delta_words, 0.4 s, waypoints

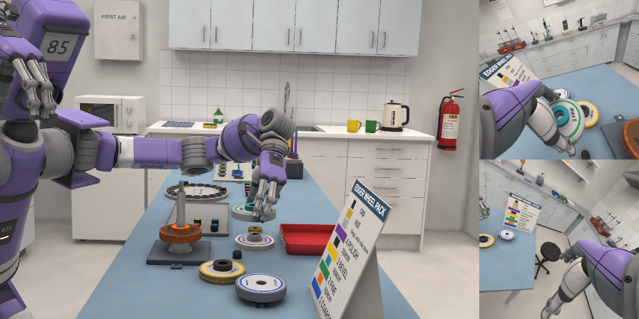R -334 64 779, 0 100 0, 88 0 -48, 96, tips 15 -12 123, 21 106 124, 4 106 125, -13 107 122. L 41 295 1092, -31 95 -8, -20 2 98, 93, tips 14 5 124, 24 -102 125, 6 -102 125, -10 -42 56. Base. Camera 427, 1 17 99, 100 -3 0

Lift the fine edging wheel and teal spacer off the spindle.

R right 0 L right 55 down 78 near 17 tipaway 0 close 15t502457499i498523503m500521500r500501501 B500500500
